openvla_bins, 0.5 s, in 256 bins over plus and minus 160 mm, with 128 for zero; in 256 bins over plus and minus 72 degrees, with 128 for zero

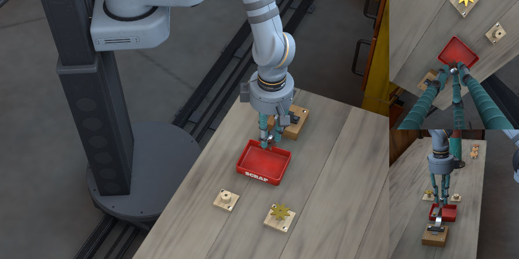R 186 18 1423, 7 63 77, -55 67 -50, 29. Base. Camera 1212, -6 -64 -76

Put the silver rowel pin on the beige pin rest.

128 128 128 128 128 128 30 128 128 128
